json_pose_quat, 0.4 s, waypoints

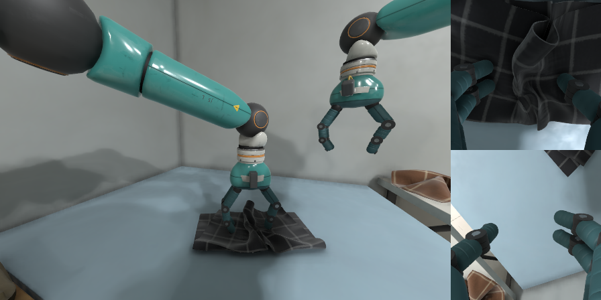R 515 -325 158, 0 -1 -100, 77 64 -1, 59, tips 0 -39 146, 12 38 147, -12 38 147. L 510 -92 -20, 0 -1 -100, -8 -100 1, 68, tips 0 43 146, 12 -42 147, -12 -42 147. Base. Head -5 8. Camera 194 -8 197, 99 -9 -14, -9 -100 0
{"right": {"position": [0.515, -0.325, 0.158], "rotation": [0.001, 0.425, 0.905, -0.005], "gripper": 0.059, "thumb": [0.000, -0.039, 0.146], "index": [0.012, 0.038, 0.147], "middle": [-0.012, 0.038, 0.147]}, "left": {"position": [0.510, -0.092, -0.020], "rotation": [0.005, 0.999, -0.040, -0.001], "gripper": 0.068, "thumb": [0.000, 0.043, 0.146], "index": [0.012, -0.042, 0.147], "middle": [-0.012, -0.042, 0.147]}, "base": [0.000, 0.000, 0.000], "head": [-0.087, 0.141]}

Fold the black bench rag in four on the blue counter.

{"right": {"gripper": 0.060, "thumb": [0.000, -0.040, 0.146]}, "left": {"position": [0.510, -0.092, -0.023], "thumb": [0.000, 0.044, 0.145], "index": [0.012, -0.041, 0.147]}}
